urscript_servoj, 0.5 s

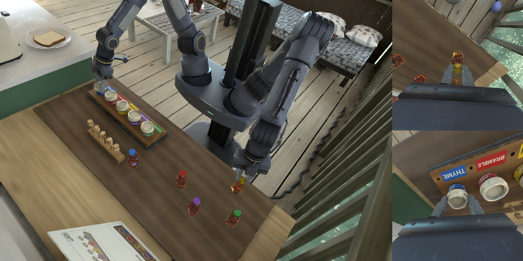R joints -4 25 -23 105 -18 29 10, 495 -347 862, 30 -8 -95, 25 97 0, 50. L joints -2 19 -27 105 -16 46 17, 422 385 882, 8 6 -100, -51 86 1, 21. Torso joints 447. Base. Camera 889 457 1577, -55 -35 -75, -66 74 13
servoj([-0.0684, 0.4339, -0.4031, 1.8328, -0.3103, 0.5040, 0.1728]) # right
rq_move(138) # right
servoj([-0.0332, 0.3240, -0.4639, 1.8276, -0.2775, 0.8018, 0.2987]) # left
rq_move(206) # left
set_torso([0.447])
set_base([0.000, 0.000, 0.0000])

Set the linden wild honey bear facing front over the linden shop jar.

servoj([-0.0718, 0.4234, -0.4006, 1.8245, -0.3086, 0.5309, 0.1705]) # right
rq_move(114) # right
servoj([-0.0315, 0.3225, -0.4637, 1.8321, -0.2756, 0.7950, 0.2964]) # left
rq_move(219) # left
set_base([0.000, 0.000, -0.0003])
